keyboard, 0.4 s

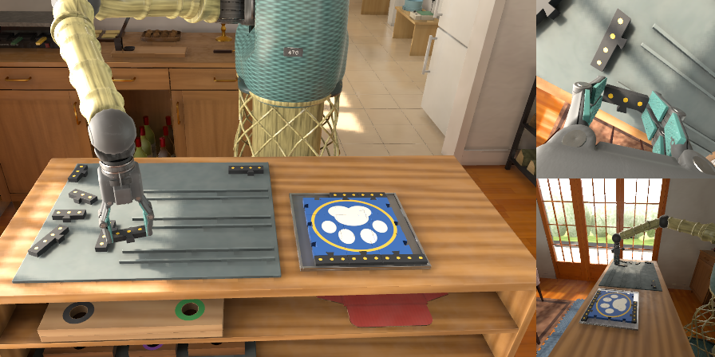R -286 646 811, 0 100 0, 94 0 34, 69. Base. Camera 725, 1 53 85, 100 -2 0

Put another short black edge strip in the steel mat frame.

> d83 r1 w39 q14 x9
